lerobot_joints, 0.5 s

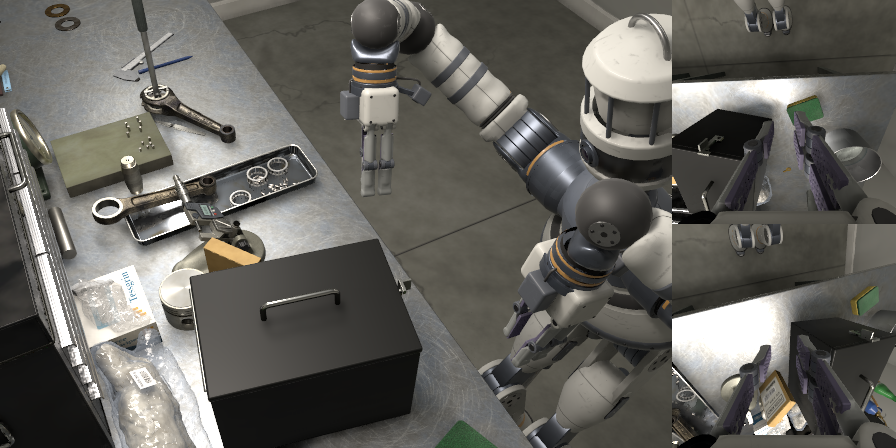R joints 160 53 83 96 -50 -96 64, 372 -196 199, 18 34 -92, 18 91 37, 33. L joints 166 36 80 90 -48 -104 56, 353 150 221, 13 -10 -99, 5 99 -9, 25. Torso joints 391. Camera 760 452 929, -30 -60 -74, -89 45 0
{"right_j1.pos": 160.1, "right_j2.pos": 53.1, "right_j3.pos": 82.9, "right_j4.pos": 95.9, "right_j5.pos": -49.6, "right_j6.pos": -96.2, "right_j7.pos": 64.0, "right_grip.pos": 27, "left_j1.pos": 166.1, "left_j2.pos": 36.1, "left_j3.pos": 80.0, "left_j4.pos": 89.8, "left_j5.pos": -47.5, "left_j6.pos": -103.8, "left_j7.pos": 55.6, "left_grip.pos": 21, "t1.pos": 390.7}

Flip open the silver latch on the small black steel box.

{"right_j1.pos": 150.2, "right_j2.pos": 65.9, "right_j3.pos": 89.9, "right_j4.pos": 110.0, "right_j5.pos": -56.0, "right_j6.pos": -75.6, "right_j7.pos": 75.3, "right_grip.pos": 0, "left_j1.pos": 160.6, "left_j2.pos": 33.2, "left_j3.pos": 88.4, "left_j4.pos": 93.2, "left_j5.pos": -52.7, "left_j6.pos": -95.7, "left_j7.pos": 61.3, "left_grip.pos": 0, "t1.pos": 390.7}
